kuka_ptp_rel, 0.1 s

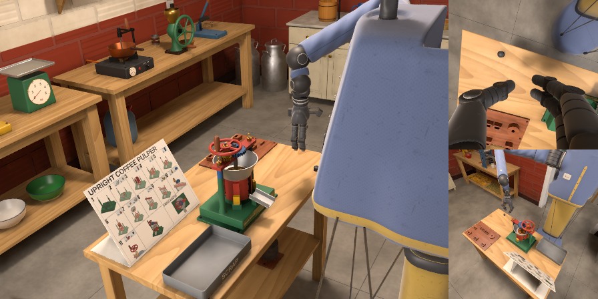R joints 115 79 -141 130 -68 -14 36, 452 -496 165, -1 -2 -100, -19 98 -2, 30, tips 0 -27 176, 15 26 178, -15 25 178. Torso joints 801. Base. Camera -177 1094 1057, 47 -75 -47, -86 -50 -6

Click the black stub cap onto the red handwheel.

PTP_REL {A1 -0.57, A2 2.01, A3 -0.72, A4 -1.52, A5 1.05, A6 -0.88, A7 -3.56}
